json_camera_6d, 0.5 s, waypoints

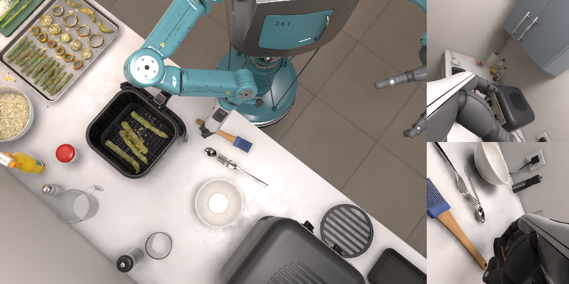R -17 -65 1195, -31 -1 95, -50 85 -15, 13, tips 17 27 107, 17 67 108, 6 43 74. L 364 -67 726, -81 57 16, -59 -80 -12, 96, tips 15 12 123, 21 -106 124, 4 -106 125. Camera 1221, 0 -18 -98
{"right": {"position": [-0.017, -0.065, 1.195], "rotation": [0.807, 0.522, 0.275, -0.499, 0.853, -0.154], "gripper": 0.013, "thumb": [0.017, 0.027, 0.107], "index": [0.017, 0.067, 0.108], "middle": [0.006, 0.043, 0.074]}, "left": {"position": [0.364, -0.067, 0.726], "rotation": [-0.060, 0.187, -0.981, -0.587, -0.801, -0.116], "gripper": 0.096, "thumb": [0.015, 0.012, 0.123], "index": [0.021, -0.106, 0.124], "middle": [0.004, -0.106, 0.125]}}

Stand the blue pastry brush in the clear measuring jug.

{"right": {"position": [-0.020, -0.058, 1.243], "rotation": [0.868, 0.495, 0.023, -0.486, 0.860, -0.157], "gripper": 0.016, "thumb": [0.017, 0.025, 0.107], "index": [0.017, 0.068, 0.108], "middle": [0.006, 0.043, 0.074]}, "left": {"position": [0.364, -0.067, 0.726], "rotation": [-0.060, 0.187, -0.981, -0.587, -0.801, -0.117], "gripper": 0.096, "thumb": [0.015, 0.012, 0.123], "index": [0.021, -0.106, 0.124], "middle": [0.004, -0.106, 0.125]}}
